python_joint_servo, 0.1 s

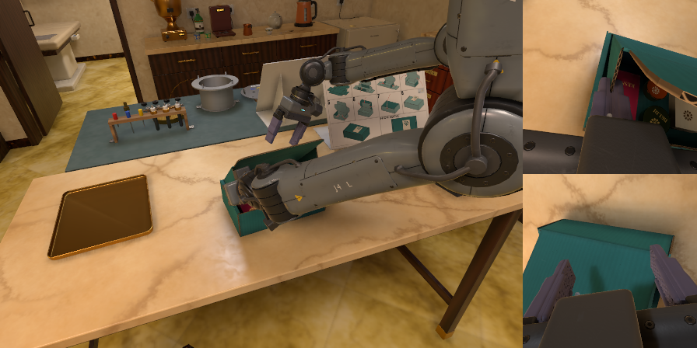R joints 1 -7 7 76 -36 -60 45, 456 -109 960, 22 38 -90, -27 -86 -43, 88. L joints -16 -6 5 76 -25 -12 -15, 423 123 933, 71 -38 -59, -43 -90 6, 2. Torso joints 747. Base. Camera -31 552 1402, 54 -62 -57, -77 -63 -4
right.servo_j([0.013, -0.119, 0.117, 1.332, -0.634, -1.055, 0.792])
right.gripper.move(0.088)
left.servo_j([-0.271, -0.097, 0.088, 1.329, -0.439, -0.205, -0.267])
left.gripper.move(0.002)
torso.move(0.747)
base.move(0.000, 0.000, 0.000)

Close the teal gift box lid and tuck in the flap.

right.servo_j([0.184, -0.116, 0.155, 1.005, -0.651, -0.975, 0.729])
right.gripper.move(0.094)
left.servo_j([-0.270, -0.098, 0.089, 1.327, -0.439, -0.206, -0.265])
left.gripper.move(0.000)
